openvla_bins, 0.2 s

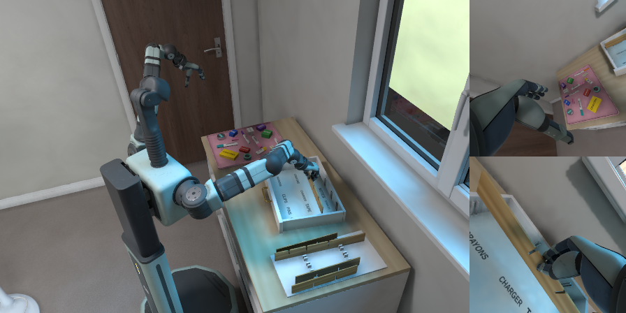R 358 97 1764, 10 75 65, 95 -27 16, 0, tips 13 33 104, 18 47 105, 3 45 105, -11 43 102. L -189 -356 1774, 9 79 60, -76 44 -47, 81, tips 13 10 103, 18 -89 104, 3 -89 105, -11 -90 102. Base. Camera 2025, -9 -79 -60

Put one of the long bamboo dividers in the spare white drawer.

129 132 130 128 128 128 0 128 128 128 128 128 128 128 128 128 128 128 128 128 128 128 128 128 128 255 128 128 128 128 128 128 128 128 128 128 128 128 128 128 128
